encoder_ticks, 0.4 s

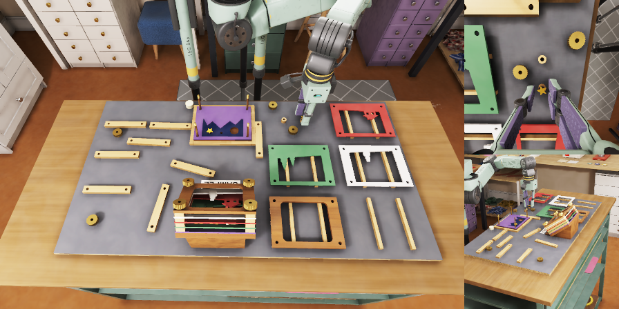R joints -90 102 69 128 68 98 62, 546 139 902, 0 0 -100, -97 24 0, 25. Torso joints 576. Base. Camera 997 -160 1508, -52 10 -85, 22 98 -2
1023,3209,2836,3500,2816,3167,2757,25,576,0,0,2048

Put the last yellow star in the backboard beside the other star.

1024,3210,2835,3499,2815,3167,2756,12,576,0,0,2048
